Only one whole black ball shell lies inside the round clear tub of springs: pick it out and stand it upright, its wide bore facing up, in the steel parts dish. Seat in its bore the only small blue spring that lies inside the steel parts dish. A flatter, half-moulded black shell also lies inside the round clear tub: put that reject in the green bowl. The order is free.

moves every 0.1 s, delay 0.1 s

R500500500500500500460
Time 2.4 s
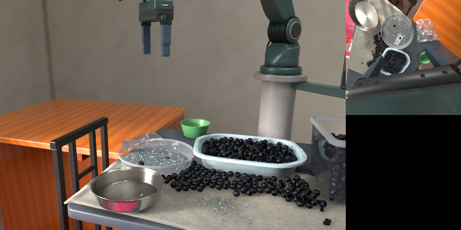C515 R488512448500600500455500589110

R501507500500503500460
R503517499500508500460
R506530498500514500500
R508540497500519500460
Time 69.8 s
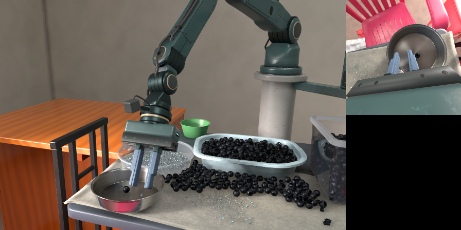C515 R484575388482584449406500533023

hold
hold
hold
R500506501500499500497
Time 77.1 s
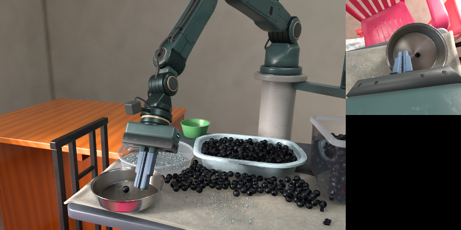C515 R484574388482584449405498531003

R499488501508489511500
R500494501509488512500
R500499501510487513500
R500500502510488512500
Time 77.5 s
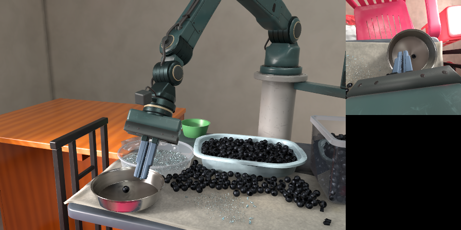C515 R484570389476586455403481515003

R500500501510487512500
R499500501510487512500
R500500501511487512500
R500500501511487511500
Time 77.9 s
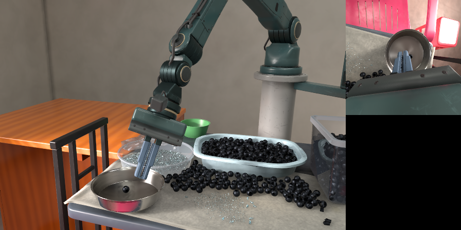C515 R483570389468587463407463493003

R500500501512487510500
R499500502512487510500
R500500502512487510500
R500500502512487510500
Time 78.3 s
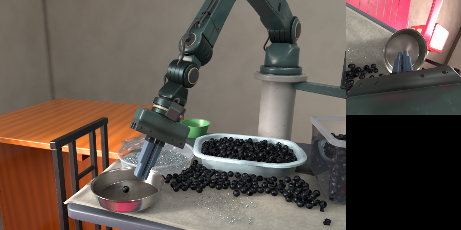C515 R483570390462588471417453468003

R500500501512488510500
R500500501513488509500
R499500501513487509500
R499500501513487508500
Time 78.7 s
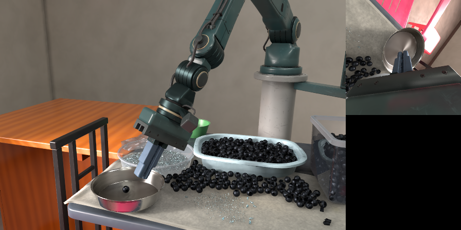C515 R483570390454587479432451446003

R500500502513488508500
R500500502514488508500
R500500501514487507500
R500500501514488507500
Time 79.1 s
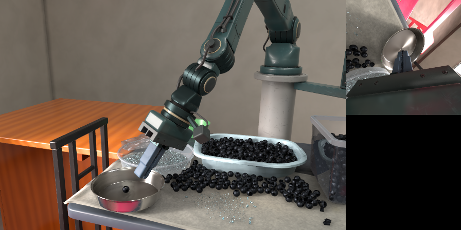C515 R483570391448584487449457425003

R500501501515488507500
R500501502515488507500
R499500501515488506500
R500500501515488506500
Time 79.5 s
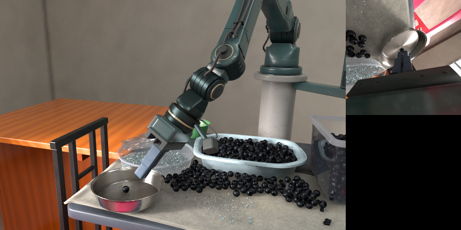C515 R483570392441581494467470410003

R500500502516489505500
R500500501515489505500
R500502501514490504500
R500503501512492504500
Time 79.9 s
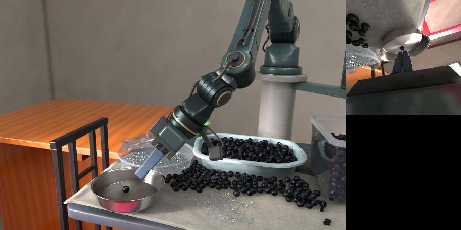C515 R483570392436577502485489402003

R500506501509495503500
R500508501505497502500
R499506501
R500502499500499500500
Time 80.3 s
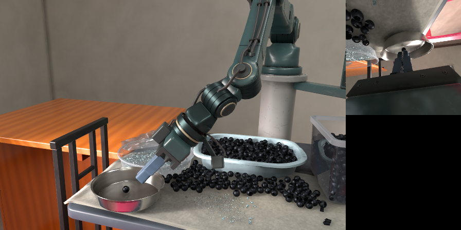C515 R483573393433574506492500400003

hold
R500500500
hold
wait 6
R491503501
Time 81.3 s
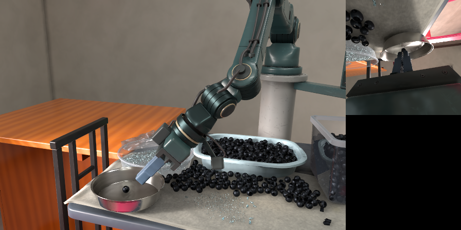C515 R483573392433574505492500400003

R483506502
R483508502
R490507501
R495507501
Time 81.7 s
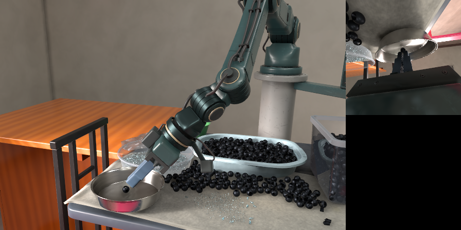C515 R478575393433574505492500400003

R498505500
R500504500
hold
hold
